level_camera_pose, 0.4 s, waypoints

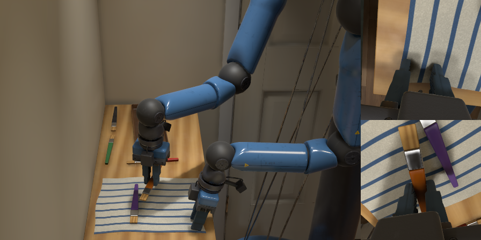R -74 910 1175, 0 100 0, -96 0 26, 17. L 53 962 1058, -24 97 -1, -2 0 100, 30. Base. Camera 978, 0 52 86, 100 -1 0
R481728544500600500404500526017 L513740515476597499498500600030 B500500500

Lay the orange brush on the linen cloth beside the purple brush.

R478737536500600500400500499000 L513741514476597499498500600030
